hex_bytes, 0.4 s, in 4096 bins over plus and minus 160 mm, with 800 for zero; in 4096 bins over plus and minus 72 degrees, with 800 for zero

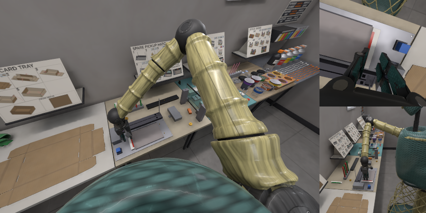R -223 674 333, 0 100 0, -91 0 -42, 30. Base. Head -11 48. Camera 760, 0 75 67, 100 0 0

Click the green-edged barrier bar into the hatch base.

50EB564C17FC7FA7FFA89800800800800800
